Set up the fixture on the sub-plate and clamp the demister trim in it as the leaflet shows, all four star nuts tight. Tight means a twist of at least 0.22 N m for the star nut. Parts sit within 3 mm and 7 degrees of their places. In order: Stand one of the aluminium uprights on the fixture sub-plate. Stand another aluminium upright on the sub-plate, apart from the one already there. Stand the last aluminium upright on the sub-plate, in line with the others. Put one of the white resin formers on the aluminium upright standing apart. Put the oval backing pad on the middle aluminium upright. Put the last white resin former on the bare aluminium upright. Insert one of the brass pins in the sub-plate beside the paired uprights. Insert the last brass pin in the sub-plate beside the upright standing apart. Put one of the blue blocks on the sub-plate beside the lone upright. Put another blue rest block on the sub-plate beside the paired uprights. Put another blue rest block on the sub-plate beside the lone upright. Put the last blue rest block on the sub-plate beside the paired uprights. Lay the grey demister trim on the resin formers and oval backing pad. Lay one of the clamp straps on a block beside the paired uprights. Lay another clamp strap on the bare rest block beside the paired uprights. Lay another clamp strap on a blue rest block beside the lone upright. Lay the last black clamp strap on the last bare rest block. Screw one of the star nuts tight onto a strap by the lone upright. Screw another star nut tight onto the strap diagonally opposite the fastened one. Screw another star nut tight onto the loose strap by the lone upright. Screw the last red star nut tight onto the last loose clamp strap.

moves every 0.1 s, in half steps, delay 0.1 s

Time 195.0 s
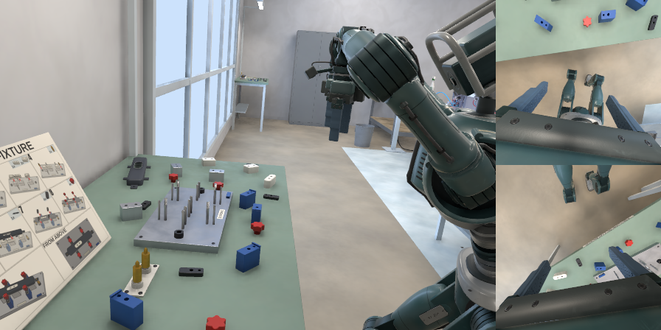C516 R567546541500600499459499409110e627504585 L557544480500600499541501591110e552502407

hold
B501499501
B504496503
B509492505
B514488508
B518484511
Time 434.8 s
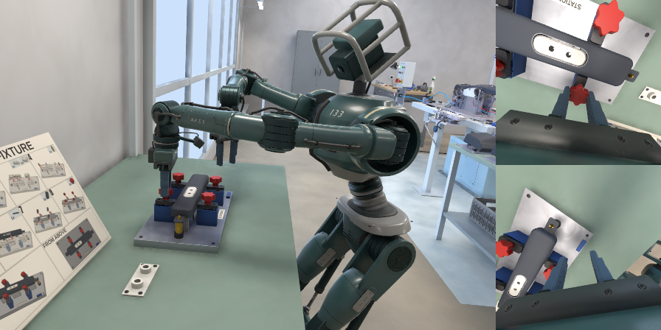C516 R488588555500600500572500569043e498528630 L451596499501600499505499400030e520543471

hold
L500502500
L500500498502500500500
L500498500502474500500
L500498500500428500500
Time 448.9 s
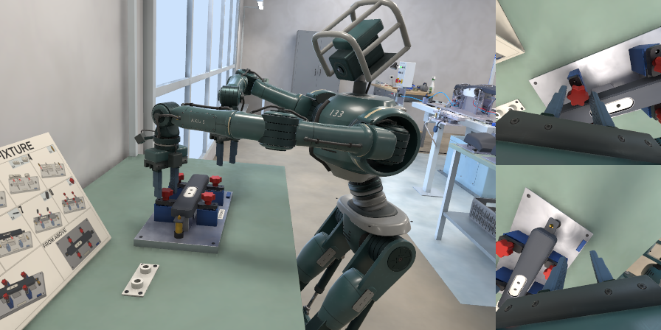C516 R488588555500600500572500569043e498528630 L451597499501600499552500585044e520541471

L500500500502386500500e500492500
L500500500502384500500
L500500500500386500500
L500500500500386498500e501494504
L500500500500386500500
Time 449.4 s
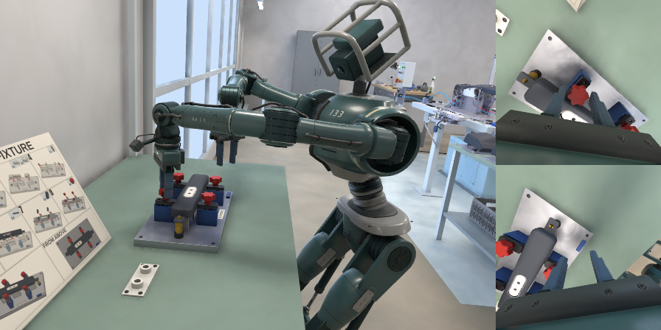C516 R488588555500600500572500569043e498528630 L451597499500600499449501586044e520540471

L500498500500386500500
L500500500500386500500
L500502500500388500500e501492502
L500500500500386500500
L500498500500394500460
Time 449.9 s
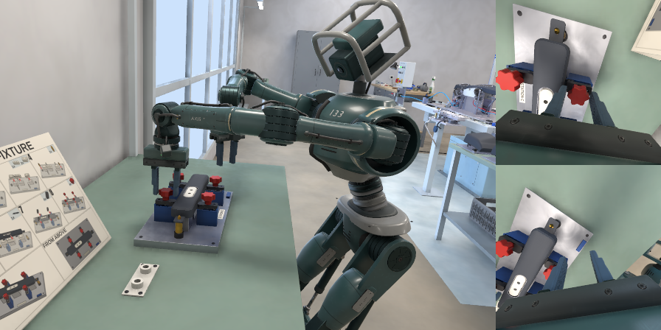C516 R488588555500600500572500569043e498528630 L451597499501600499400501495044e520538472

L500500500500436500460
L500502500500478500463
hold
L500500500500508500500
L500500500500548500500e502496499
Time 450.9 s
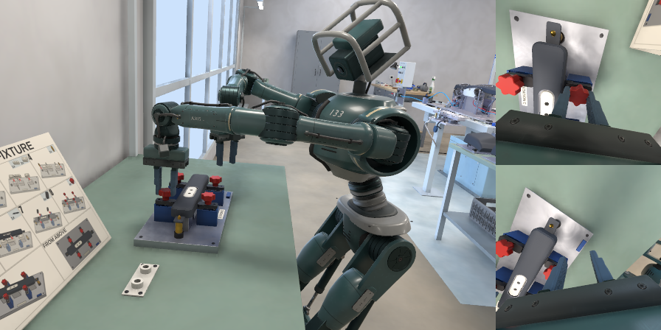C516 R488588555500600500572500569043e498528630 L451597499501600499402501522030e520539471

L500500502500614500500e502500499
L500500502500614500500
L500500502500614500500
L500500502500614500500
L500500500500616500500e500504498
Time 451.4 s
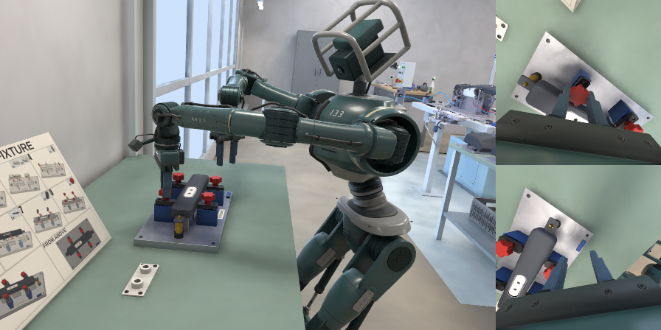C516 R488588555500600500572500569043e498528630 L451597499501600499475501597030e520540471

L500500500500616500500
L500500502500614500500
L500500502500614500500e500500502
L500500502500614500500
L500500500500614500500
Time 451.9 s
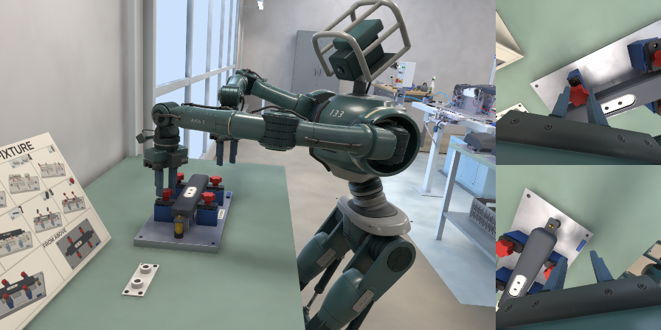C516 R488588555500600500572500569043e498528630 L451597499501600500574500567030e520541471

L500500500500614500500
L500500500500614500500e500498502
L500500500500614500500
L500500502500614500500
L500500502500614500500
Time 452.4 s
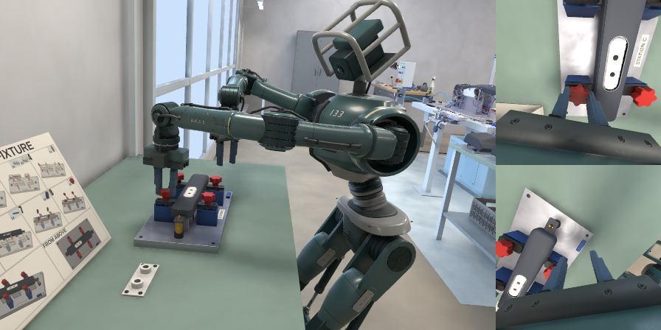C516 R489588555500600500572500569043e498528630 L451597499501600500593499464030e520542471

L500500502500614500500e502500500
L500500500500614502500
L500500500500606502500
L500500502500566500500
L500500502500522500500
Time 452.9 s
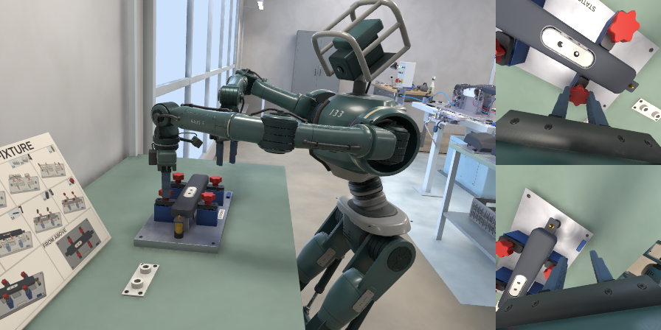C516 R488588555500600500572500569043e498528630 L451597499502600499514499401030e520543471

hold
hold
L500500502500500502514
hold
L500500500
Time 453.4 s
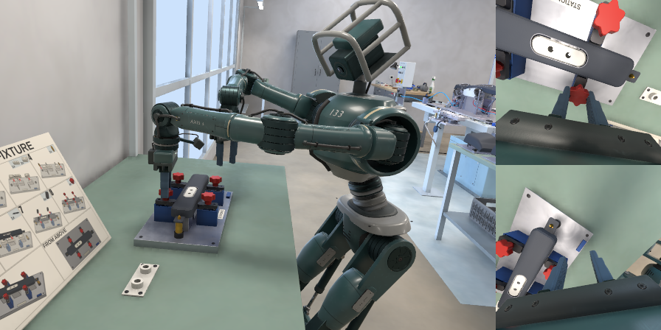C516 R488588555500600500572500569043e498528630 L451597499501600499504499400031e520544471

L500500498500498500500
L500500498500490500500
L500500500500452500500e500492502
L500500500500408500500
L498500500500390500500
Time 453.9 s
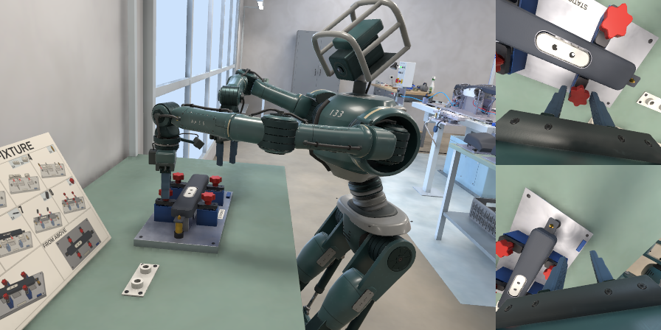C516 R488588555500600500572500569043e498528630 L451597499501600499520499402044e520543471

L500502500500388500500
L500500500500386500500e500492502
L500500500500386500500
L500500500502384500500
L500500500502386500500
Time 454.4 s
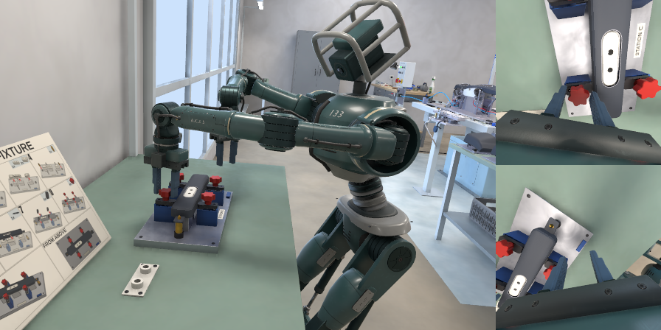C516 R488588555500600500572500569043e498528630 L451597499501600499596499471044e520542471

L500500498500388500500e500492500
L500500500500386498500
L500498502500386498500
L500500500500384500500e500494500
L500500500500386500500
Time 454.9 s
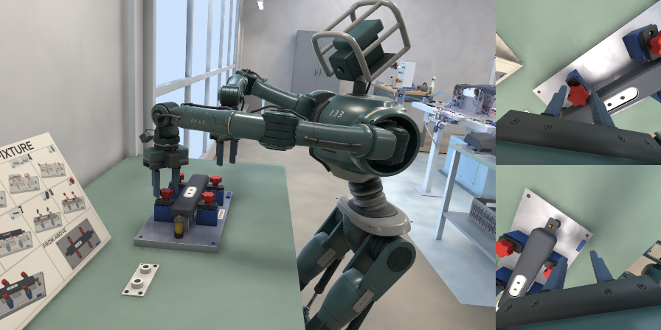C516 R488588555500600500572500569043e498528630 L451597499501600500570499572044e520542471

L500500498500386500500
L500502500500388500500e502494500
L500500500500386500500
L500498500500386500500
L500500500500386500500
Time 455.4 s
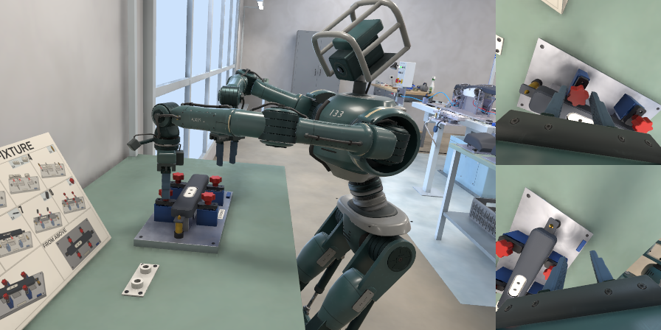C516 R488588555500600500572500569043e498528630 L451597499501600499469501595044e520540471

L500500500500388500500e502494500
L500500500500386500500
L500500500502386500500e502488500
L500502500502384500500
L500498500500388500500
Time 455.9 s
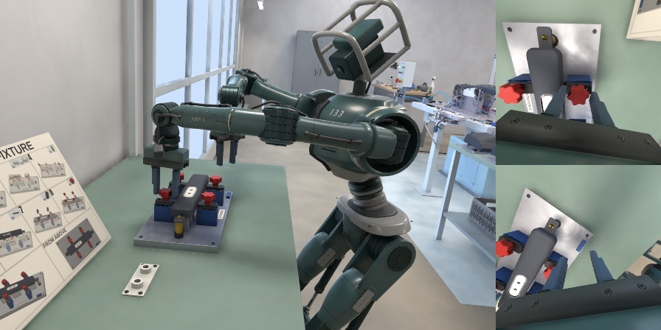C516 R488588555500600500572500569043e498528630 L451597499501600499401501516044e520539471

L502500500500394500460
L500500500500436500460
L500500500500478500460
hold
hold
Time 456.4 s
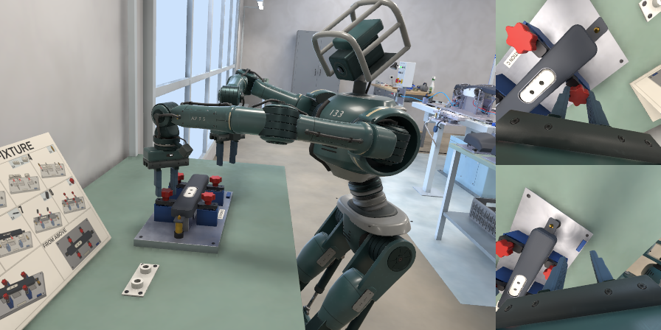C516 R488588555500600500572500569043e498528630 L451597499501600499416500446030e520538472

hold
L500500500500508500500
L500500500500548500500
L500500500500590500500e500500500
L500500500500608500500
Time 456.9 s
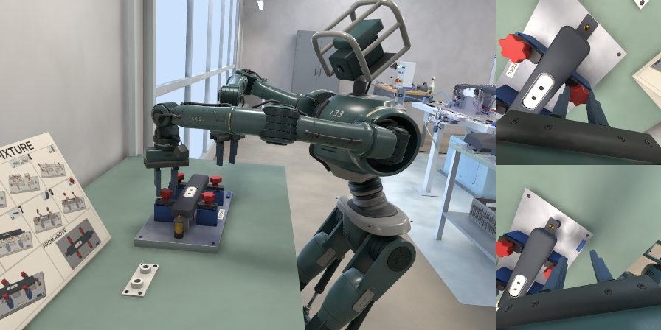C516 R488588555500600500572500569043e498528630 L451597499501600499405501470030e520539471

L500500500500608500500
L500500500500610500500e500504498
L500500502500610500500
L500500502500612500500
L500500500500610500500e500500500
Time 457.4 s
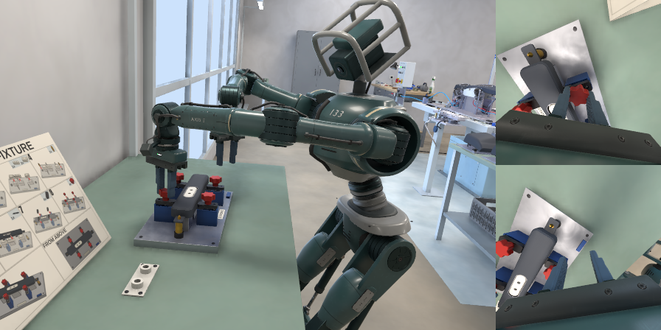C516 R488588555500600500572500569043e498528630 L451597499501600499426501567030e520540471

L500500500500612500500
L500500502500610500500
L500500502500612500500
L500500502500612500500e502504499
L500500502500612500500
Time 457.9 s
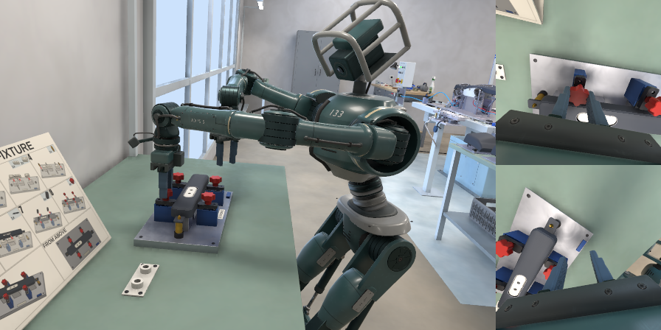C516 R488588555500600500572500569043e498528630 L451597499501600499524500597030e520541471

L500500502500610500500e502500500
L500500502500610500500
L500500502500610500500
L500500502500610500500e502502499
L500500502500612500500
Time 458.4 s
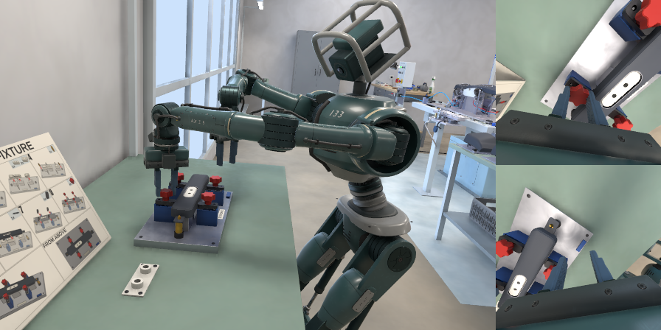C516 R488588555500600500572500569043e498528630 L451597499501600499596499527030e520542471

L500500502500612500500
L500500502500610500500e502502499
L500500502500612500500
L500500502500608500500
L500500502500598500500e500498502
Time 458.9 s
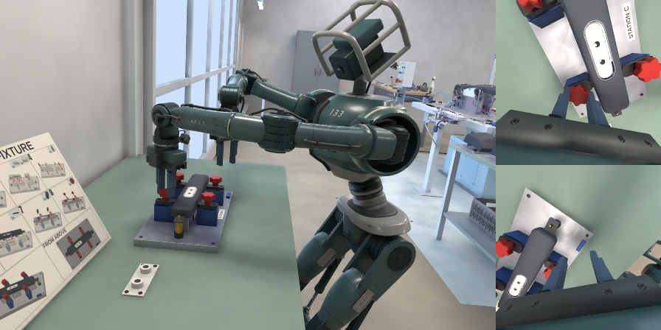C516 R488588555500600500572500569043e498528630 L451597499501600499571499429030e520543471

L500500502500580500500
L500500502500548500500
L500500502500518500500
hold
hold
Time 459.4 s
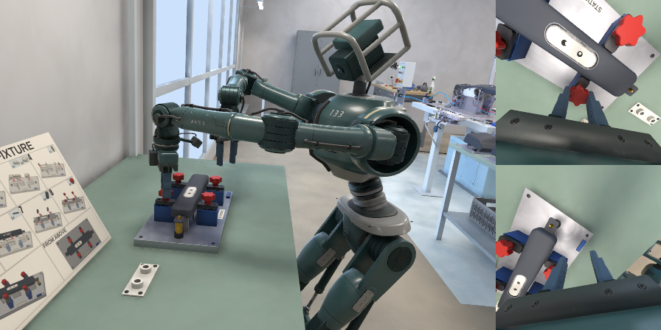C516 R488588555500600500572500569043e498528630 L451597499501600499530499405030e520543471

R510494511500498500500 L500500502500502500514
R521486524 L500496502
R538472546498496500500 L502476500
R554464565500494500500 L506452499
R563464573500492500500 L524428502
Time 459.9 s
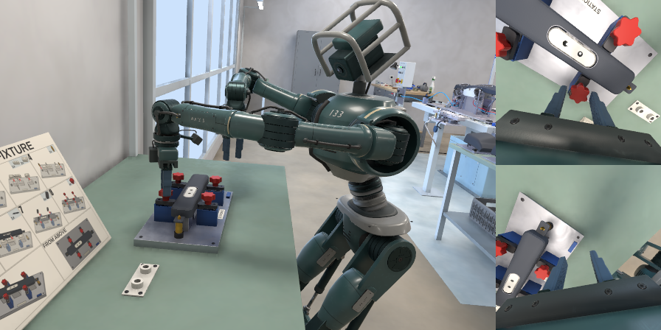C516 R495583563500600500570500571043e501527636 L451594499501600499530499404044e520542471

R562470569500492498500 L544416505
R545480552 L574438508e533460440
R527492531502498499500 L598470512500500498500e540470429
R513498514 L613492511
R503500503500498500500 L618500514
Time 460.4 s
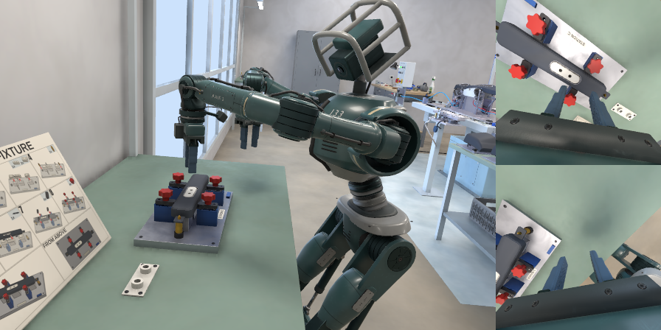C516 R507578577500600500567500574043e510526652 L470578502500600499529499404044e527532458

L624500516
L624500516e541496450
R500500500 L622502515e539490460
L618502514e538488464
L610502512
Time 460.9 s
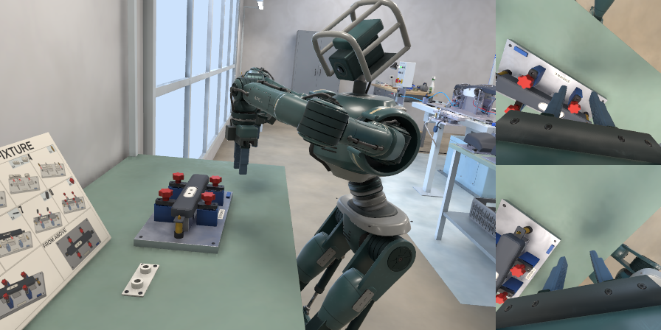C516 R507578577500600500566500575043e511526653 L503578506499600499529499404044e539531443

L592500510
L562500507
L534502504
L514502503
hold
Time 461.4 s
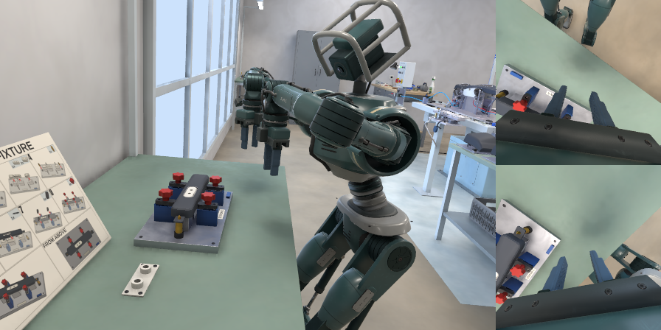C516 R507578577500600500566500575043e511526653 L521578508500600499529499404044e545530438

hold
hold
hold
hold
hold
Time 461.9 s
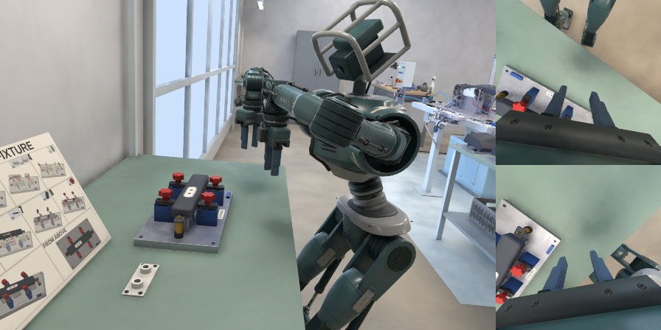C516 R507578577500600500566500575043e511526653 L521578508500600499529499404044e545530438

hold
hold
hold
hold
hold
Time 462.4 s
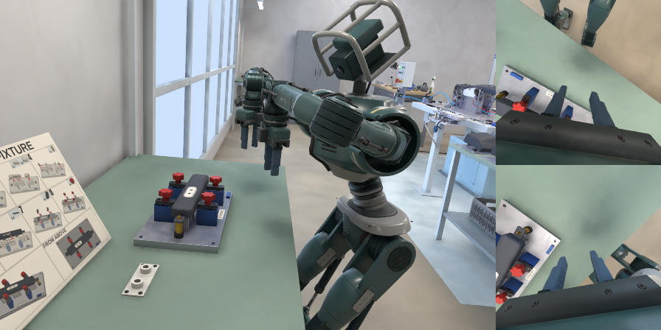C516 R507578577500600500566500575043e511526653 L521578508500600499529499404044e545530438

done
